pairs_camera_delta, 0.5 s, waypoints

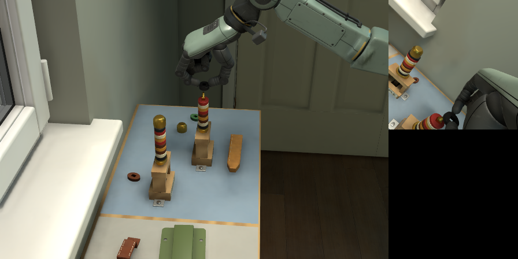R 21 -100 1306, -1 78 63, -100 -4 3, 8, tips 22 36 129, 24 73 131, 8 54 77, -13 52 68. Camera 813, 0 -84 -54

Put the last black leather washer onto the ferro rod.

position x=-2 y=+18 z=+1 rotation rx=+0.0 ry=-0.3 rz=+0.4 grip=-8 thumb thumb_x=+0 thumb_y=+3 thumb_z=-1 index index_x=+1 index_y=-4 index_z=-2 middle middle_x=+0 middle_y=+0 middle_z=-1 ring ring_x=+0 ring_y=-1 ring_z=+0
